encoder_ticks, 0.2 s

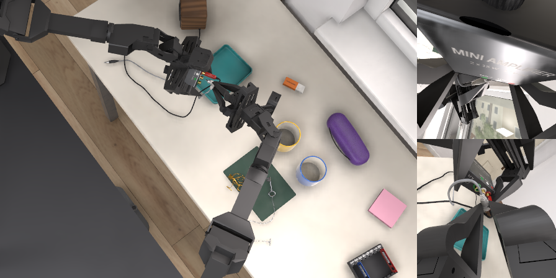R joints 27 45 63 85 64 10, 526 -25 994, -7 97 -21, 40 22 89, 9. L joints 43 34 63 14 43 -23, 507 3 987, 36 -57 -74, 86 51 2, 65. Camera 116 -376 2449, 20 17 -96, 79 -61 6
2358,2557,2768,3012,2780,2164,9,2541,2432,2770,2210,2534,1783,65

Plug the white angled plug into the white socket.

2362,2561,2767,3022,2773,2157,5,2541,2432,2770,2210,2534,1783,61
